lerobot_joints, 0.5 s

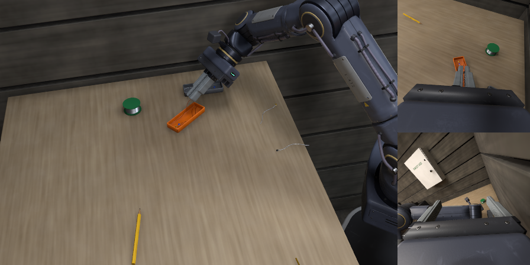R joints -7 -3 0 112 80 42 96, 465 -68 351, 58 81 -7, 73 -55 -41, 110. L joints -26 51 -9 80 108 -71 117, 614 204 70, 37 71 -60, 89 -46 0, 4. Torso joints 381. Camera 3 1052 903, 43 -60 -68, -84 -54 -5
{"right_j1.pos": -7.2, "right_j2.pos": -3.2, "right_j3.pos": 0.3, "right_j4.pos": 111.9, "right_j5.pos": 80.3, "right_j6.pos": 41.7, "right_j7.pos": 96.2, "right_grip.pos": 100, "left_j1.pos": -25.5, "left_j2.pos": 50.7, "left_j3.pos": -9.1, "left_j4.pos": 79.7, "left_j5.pos": 108.2, "left_j6.pos": -71.3, "left_j7.pos": 117.1, "left_grip.pos": 3, "t1.pos": 380.6}

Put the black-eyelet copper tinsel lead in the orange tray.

{"right_j1.pos": -7.2, "right_j2.pos": -3.3, "right_j3.pos": 0.3, "right_j4.pos": 111.9, "right_j5.pos": 80.4, "right_j6.pos": 41.8, "right_j7.pos": 96.1, "right_grip.pos": 100, "left_j1.pos": -26.4, "left_j2.pos": 56.3, "left_j3.pos": -10.6, "left_j4.pos": 79.2, "left_j5.pos": 108.5, "left_j6.pos": -69.1, "left_j7.pos": 121.8, "left_grip.pos": 0, "t1.pos": 380.9}
